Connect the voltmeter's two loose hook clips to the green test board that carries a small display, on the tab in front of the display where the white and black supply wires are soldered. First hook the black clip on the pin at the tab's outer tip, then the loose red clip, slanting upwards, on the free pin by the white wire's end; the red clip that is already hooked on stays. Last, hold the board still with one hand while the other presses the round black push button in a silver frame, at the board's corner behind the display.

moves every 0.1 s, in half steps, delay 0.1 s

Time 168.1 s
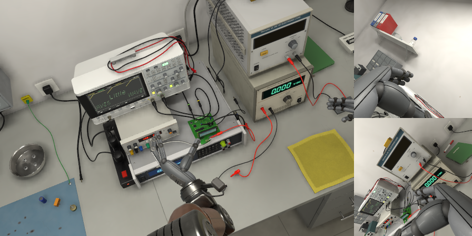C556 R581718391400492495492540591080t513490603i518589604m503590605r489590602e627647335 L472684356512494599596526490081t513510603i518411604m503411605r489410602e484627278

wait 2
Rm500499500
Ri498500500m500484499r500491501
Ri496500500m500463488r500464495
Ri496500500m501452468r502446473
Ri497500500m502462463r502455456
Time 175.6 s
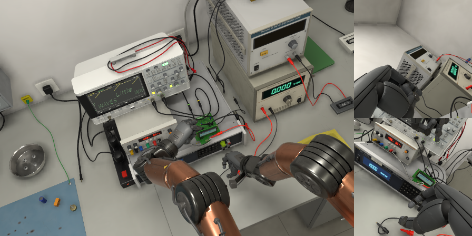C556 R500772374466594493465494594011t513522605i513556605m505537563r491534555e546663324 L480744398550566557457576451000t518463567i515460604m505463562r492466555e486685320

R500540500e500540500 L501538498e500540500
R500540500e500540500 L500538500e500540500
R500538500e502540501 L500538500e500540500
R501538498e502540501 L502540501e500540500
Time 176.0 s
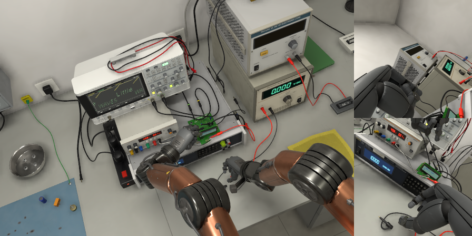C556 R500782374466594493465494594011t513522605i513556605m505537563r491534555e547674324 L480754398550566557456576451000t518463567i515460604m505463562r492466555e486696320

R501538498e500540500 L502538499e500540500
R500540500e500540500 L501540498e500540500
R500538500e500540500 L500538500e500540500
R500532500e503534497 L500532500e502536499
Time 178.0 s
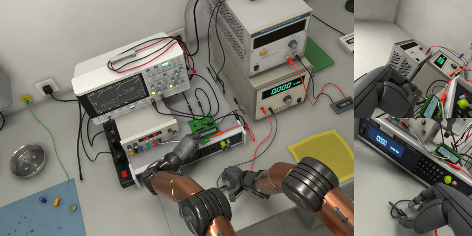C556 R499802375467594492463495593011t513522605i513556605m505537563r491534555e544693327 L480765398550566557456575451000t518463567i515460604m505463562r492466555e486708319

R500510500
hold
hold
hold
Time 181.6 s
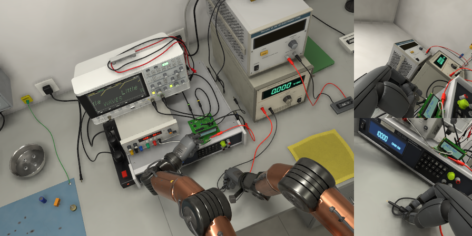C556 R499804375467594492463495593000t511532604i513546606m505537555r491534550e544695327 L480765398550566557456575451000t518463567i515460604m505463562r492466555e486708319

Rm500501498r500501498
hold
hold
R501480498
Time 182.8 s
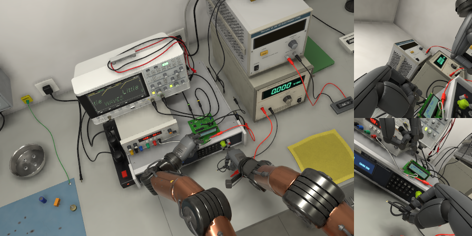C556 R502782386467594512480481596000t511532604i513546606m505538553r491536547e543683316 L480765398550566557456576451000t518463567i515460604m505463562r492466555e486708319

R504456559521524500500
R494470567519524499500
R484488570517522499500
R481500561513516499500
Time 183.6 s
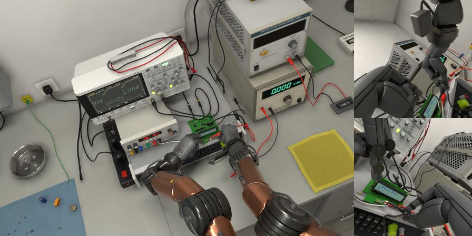C556 R499775409474589536503463593000t511532604i513546606m505538553r491536547e528700308 L480765398550566557456575451000t518463567i515460604m505463562r492466555e486708319

hold
R501502496
R504504495
R504508495
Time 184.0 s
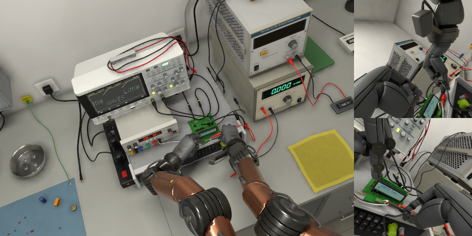C556 R499775408474589536503463593000t511532604i513546606m505538553r491536547e528700308 L480765398550566557456575451000t518463567i515460604m505463562r492466555e486708319

R504512495501500502500
R502514499501500504500
R499514502499500504500
R496510507499500504500
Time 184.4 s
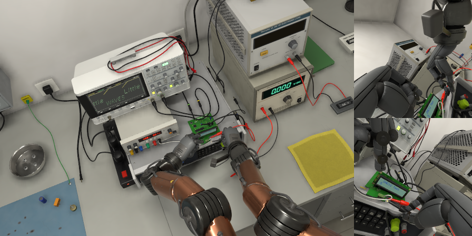C556 R500778408472589537503463593000t510532604i513546606m505538553r491536547e528701308 L480765398550566557456576451000t518463567i515460604m505463562r492466555e486708319

R493506509
R494500507
R493498504
hold
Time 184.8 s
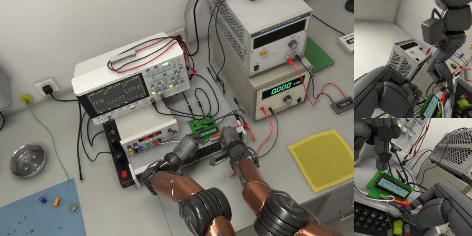C556 R498779409471589536504463593000t510532604i513546606m505538553r491536547e528702310 L480765398550566557456575451000t518463567i515460604m505463562r492466555e486708319

hold
hold
R501504498
R500506500
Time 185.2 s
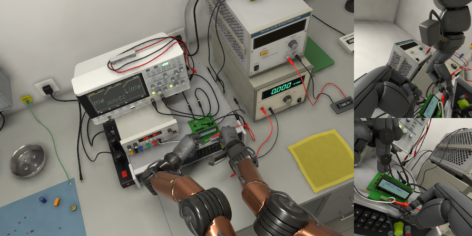C556 R498779409471589536504463593000t510532604i513546606m505538553r491536547e528702310 L480765398550566557456575451000t518463567i515460604m505463562r492466555e486708319

hold
R502500501
hold
hold
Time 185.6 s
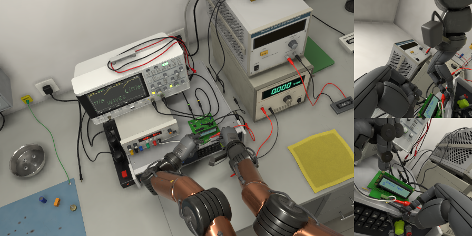C556 R498779409471589536504463593000t510532604i513546606m505538553r491536547e528703310 L480765398550566557456575451000t518463567i515460604m505463562r492466555e486708319

R500500500
hold
Re511490513
Re521480522
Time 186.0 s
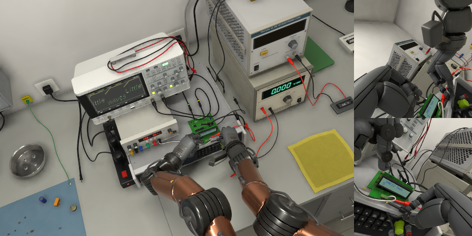C556 R498779409471589536504463593000t510532604i513546606m505538553r491536547e528702311 L480765398550566557456576451000t518463567i515460604m505463562r492466555e486708319

Re523478527
R500500500e527478530
Re532478534
Re537480537
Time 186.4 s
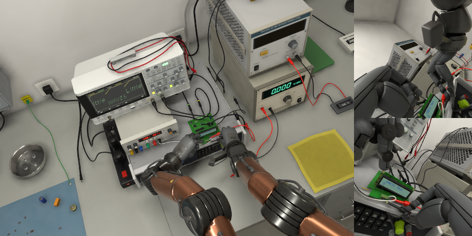C556 R498779409471588536504463593000t510532604i513546606m505538553r491536547e533698316 L480765398550566557456576451000t518463567i515460604m505463562r492466555e486708319

Re537482537
R500500500501510496500e501502504
R498498501503522490500e464522467
R494498498503520490500
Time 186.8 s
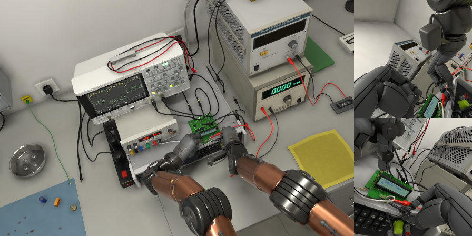C556 R498780410475589538508463592000t510532604i513546606m505538553r491536547e538696321 L481765398550566557456575451000t518463567i515460604m505463562r492466555e486708319

R497498497
hold
hold
hold
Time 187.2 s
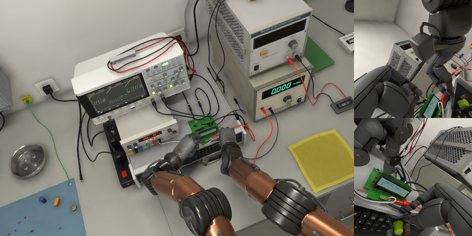C556 R498779409480589540513462591000t509532604i513546606m505538553r491536547e533699316 L480765398550566557456575451000t518463567i515460604m505463562r492466555e486708319

hold
hold
hold
hold
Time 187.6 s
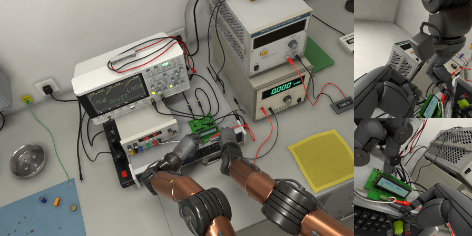C556 R498779409480589540513461591000t509532604i513546606m505538553r491536547e533699316 L480765398550566557456575451000t518463567i515460604m505463562r492466555e486708319

hold
hold
hold
hold
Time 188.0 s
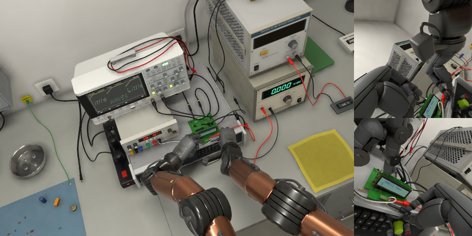C556 R498779409480589540513461591000t509532604i513546606m505538553r491536547e533699316 L480765398550566557456575451000t518463567i515460604m505463562r492466555e486708319

R503498497
R504496495
R503492497
R500490500
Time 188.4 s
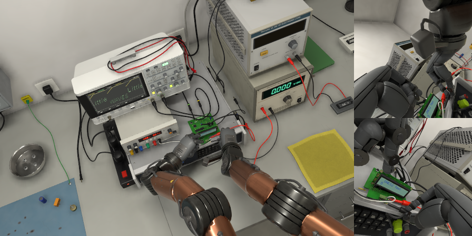C556 R498779409480589540513461591000t509532604i513546606m505538553r491536547e533698316 L480765398550566557456576451000t518463567i515460604m505463562r492466555e486708319

R499494504
R498498508
R498500506
hold
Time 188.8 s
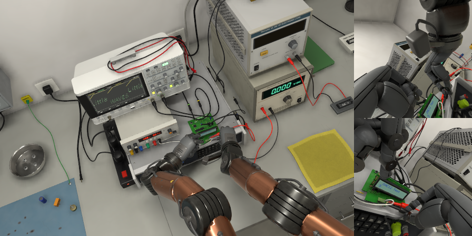C556 R498778410480589540513461591000t509532604i513546606m505538553r491536547e533698316 L480765398550566557456575451000t518463567i515460604m505463562r492466555e486708319

hold
R499502502500500506500
R499504502499500512500
R500506500497500510500
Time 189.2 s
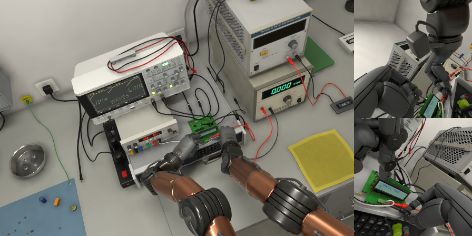C556 R498778410478589540514462591000t509532604i513546606m505538553r491536547e534698317 L480765398550566557456576451000t518463567i515460604m505463562r492466555e486708319

R500508500
R500508500
R500506500
R502504501
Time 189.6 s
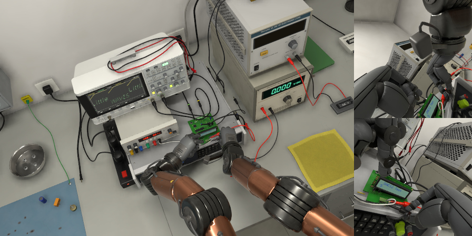C556 R497780410475588539515463592000t509533604i513546606m505538553r491536547e534698318 L480765398550566557456575451000t518463567i515460604m505463562r492466555e486708319

hold
hold
hold
hold
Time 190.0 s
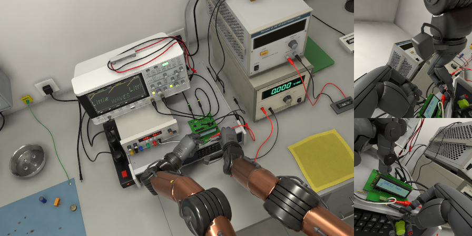C556 R498780410475588539515463592000t509533604i513546606m505538553r491536547e534698318 L480765398550566557456575451000t518463567i515460604m505463562r492466555e486708319

hold
hold
hold
hold
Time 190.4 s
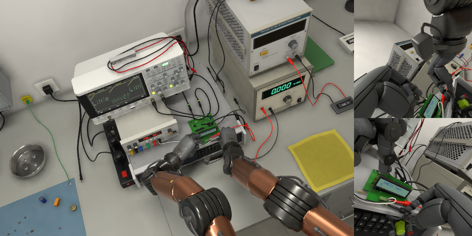C556 R498780410475588539515463592000t509533604i513546606m505538553r491536547e534698318 L480765398550566557456575451000t518463567i515460604m505463562r492466555e486708319

hold
hold
R498498501
R497496503
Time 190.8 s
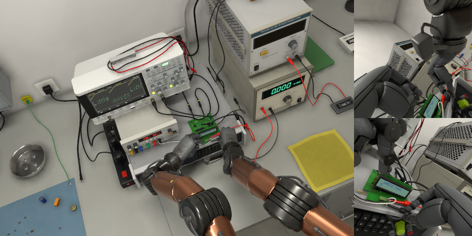C556 R498780410475588539515463592000t509533604i513546606m505538553r491536547e534698318 L480765398550566557456575451000t518463567i515460604m505463562r492466555e486708319

hold
hold
hold
R500502500 L507506506500502500500
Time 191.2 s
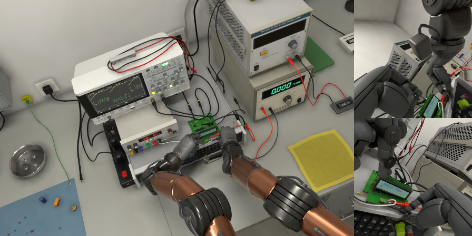C556 R497779410475588539515463592000t508533604i513546606m505538553r491536547e534698318 L480765398550566557456575451000t518463567i515460604m505463562r492466555e486708319

L513516514500504500500
R499504502 L521526521498506501500
L524530525498508501500
L527532528500510500500
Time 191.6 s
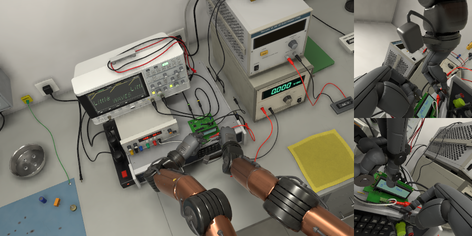C556 R497780411475588539515463592000t508533604i513546606m505538553r491536547e534699318 L484770401552566554454575452000t518463567i515460604m505463562r492466555e487712321

L525532528500508500500
L521526522499506502500
L516520517499506502500
L510510509
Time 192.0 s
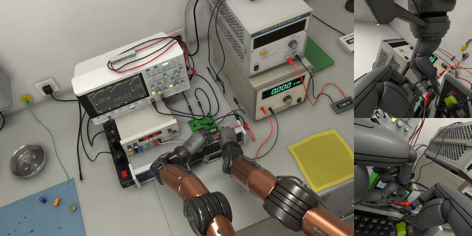C556 R497780411475588539515463592000t508533604i513546606m505538553r491536547e534699319 L489776407555567550450574455000t518463567i515460604m505463562r492466555e487724323

hold
hold
L500500500
hold
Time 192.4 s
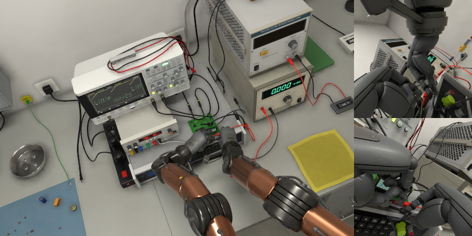C556 R497780411475588539515463592000t508533604i513546606m505538553r491536547e534699319 L490777407555567550450574455000t518463567i515460604m505463562r492466555e487724323

hold
hold
hold
hold
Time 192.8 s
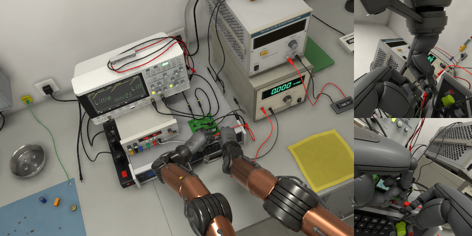C556 R497780411475588539515463592000t508533604i513546606m505538553r491536547e534699319 L490777407555567550450574455000t518463567i515460604m505463562r492466555e487725323

hold
hold
hold
hold
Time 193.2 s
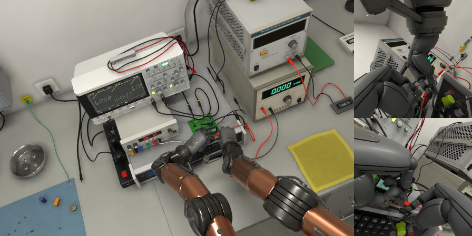C556 R497780411475588539515463592000t508533604i513546606m505538553r491536547e534699319 L490777407555567550450574455000t518463567i515460604m505463562r492466555e487725323

hold
hold
hold
hold
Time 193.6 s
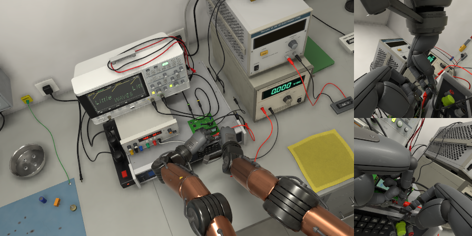C556 R497780411475588539515463592000t508533604i513546606m505538553r491536547e534699319 L490777407555567550450574455000t518463567i515460604m505463562r492466555e487725323

hold
hold
hold
hold
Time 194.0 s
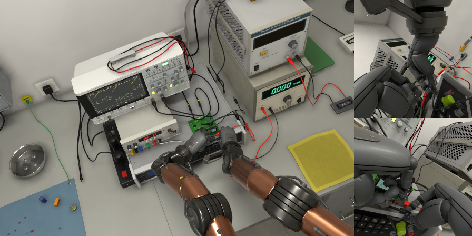C556 R497780411475588539515463592000t508533604i513546606m505538553r491536547e534699319 L490777407555567550450574455000t518463567i515460604m505463562r492466555e487725323

hold
hold
hold
hold
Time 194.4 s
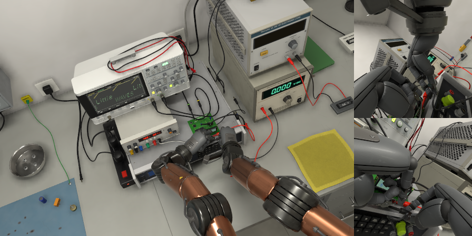C556 R497780411475588539515463592000t508533604i513546606m505538553r491536547e534699319 L490777407555567550450574455000t518463567i515460604m505463562r492466555e487725323

hold
hold
hold
hold
